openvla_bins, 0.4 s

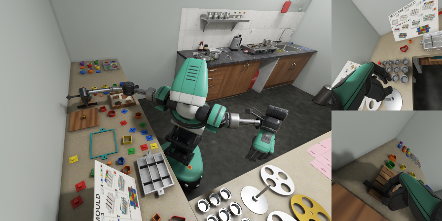R -677 -52 1274, -9 71 69, -44 -65 61, 11, tips 15 33 125, 23 60 126, 7 60 125, -10 40 66, -22 39 60. L 392 208 692, -7 76 65, 50 -54 68, 11, tips 15 -34 124, 24 -60 126, 6 -60 126, -10 -40 66, -21 -39 60. Base. Camera 854, 7 -77 -64

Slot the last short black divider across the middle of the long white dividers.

128 128 128 128 128 128 1 128 133 128 128 124 128 128 124 128 128 128 128 128 128 128 128 128 128 128 128 128 30 128 128 128 128 128 128 128 128 128 128 128 128 128 128 128 128 128 128
